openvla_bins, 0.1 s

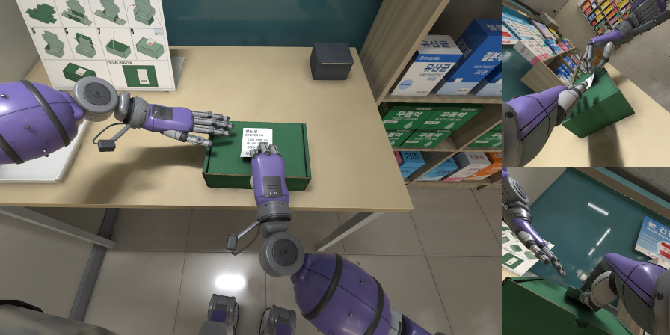R 10 -25 508, -14 -41 90, 2 -91 -41, 0, tips 15 41 124, 21 52 125, 4 52 125, -12 51 120. L -146 -60 568, 23 39 89, -96 23 15, 29, tips 55 -104 74, 27 -144 97, 5 -153 102, -18 -145 98. Base. Head 11 60. Camera 536, 0 -50 -87

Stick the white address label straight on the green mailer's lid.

128 128 128 128 128 128 0 128 128 128 128 128 128 128 128 128 128 128 128 139 130 131 128 128 128 78 128 128 128 128 128 128 128 128 128 128 128 128 128 128 128 128 128
